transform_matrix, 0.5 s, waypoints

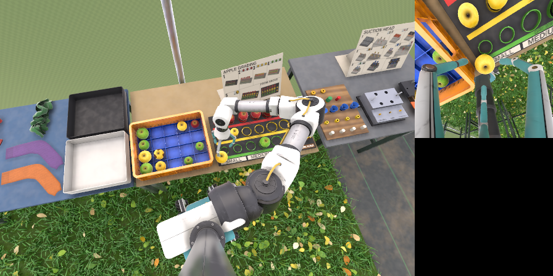R 334 -246 145, -19 3 -98, -93 -33 17, 87, tips 0 -50 199, 43 25 199, -43 25 199. Base. Camera 27 -32 1252, 33 -14 -93, -39 -92 0
matrix: 0.322 -0.926 -0.194 0.334 -0.942 -0.335 0.034 -0.246 -0.097 0.172 -0.980 0.145; gripper: 0.087; thumb: 0.000 -0.050 0.199; index: 0.043 0.025 0.199; middle: -0.043 0.025 0.199
base: 0.000 0.000 0.000

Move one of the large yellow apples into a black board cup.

matrix: 0.309 -0.930 -0.200 0.323 -0.946 -0.322 0.035 -0.241 -0.097 0.179 -0.979 0.147; gripper: 0.088; thumb: 0.000 -0.051 0.199; index: 0.044 0.025 0.199; middle: -0.044 0.025 0.199
base: 0.000 -0.001 0.000
